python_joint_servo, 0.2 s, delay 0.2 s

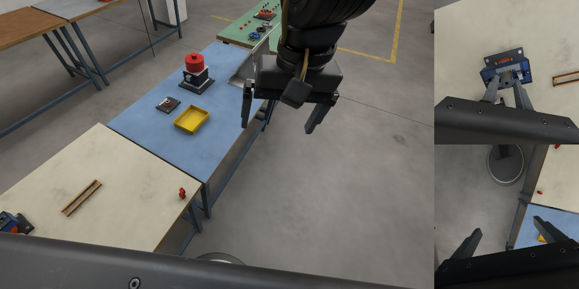R joints 151 8 -123 122 -38 40 -155, 379 -75 493, 0 0 -100, 0 100 0, 110. L joints 8 97 -70 75 -30 20 -62, 176 777 115, 0 0 -100, 60 -80 0, 31. Torso joints 873. Camera 123 9 759, 59 7 -81, 12 -99 0
right.servo_j([2.635, 0.138, -2.148, 2.137, -0.664, 0.699, -2.697])
right.gripper.move(0.110)
left.servo_j([0.145, 1.689, -1.220, 1.313, -0.526, 0.347, -1.077])
left.gripper.move(0.031)
torso.move(0.873)

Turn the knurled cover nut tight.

left.servo_j([0.235, 1.684, -1.284, 1.312, -0.554, 0.330, -0.175])
